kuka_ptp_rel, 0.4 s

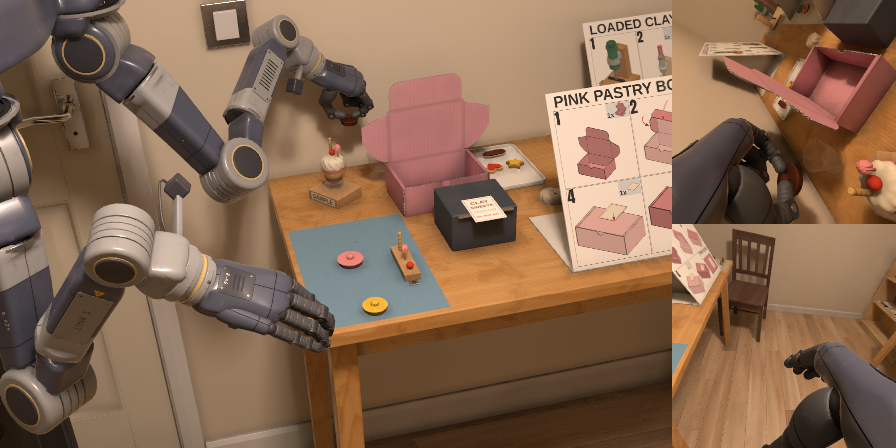R joints 46 12 -20 130 38 -100 11, 410 -219 203, 12 43 -89, 99 -12 8, 96, tips 15 -12 123, 21 106 124, 4 106 125, -13 107 122, -28 104 102. L joints 4 42 60 97 -7 -84 -72, 448 529 139, 3 32 -95, -100 -7 -6, 1, tips 17 -34 106, 18 -57 108, 7 -44 65, -10 -42 58, -22 -41 52. Torso joints 603. Base. Camera 585 -1047 828, -10 86 -51, 99 7 -7

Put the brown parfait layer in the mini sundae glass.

R: PTP_REL {A1 0.07, A2 -0.31, A3 0.01, A4 0.05, A5 -0.06, A6 0.14, A7 -0.26}
L: PTP_REL {A1 3.48, A2 2.32, A3 -0.79, A4 -15.18, A5 -1.84, A6 12.65, A7 1.40}
L: GRIP(0.0)
SET_torso({t1 1.1})
